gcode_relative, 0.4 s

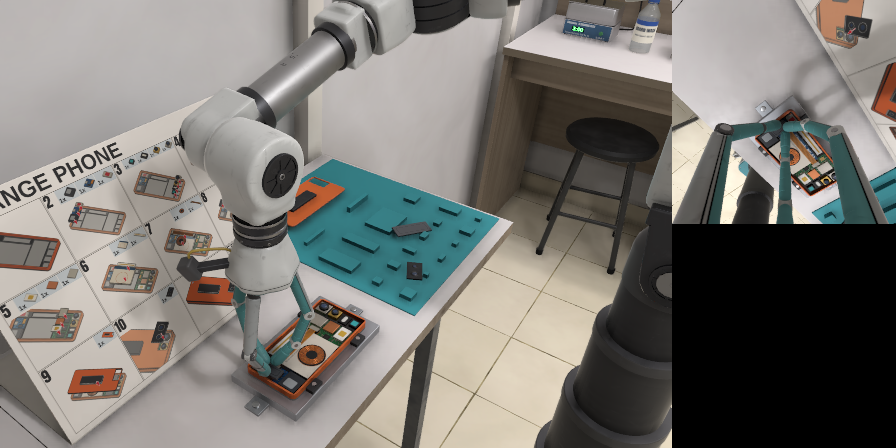R 402 266 40, 0 0 -100, 33 -94 0, 5, tips 0 -12 199, 5 2 198, -6 6 198. Base. Camera 50 680 626, 43 -70 -56, -84 -54 3

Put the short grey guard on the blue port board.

G91 G1 X-0.1 Y-0.2 Z-1.8 A0.0 B0.0 C0.0 S0.7
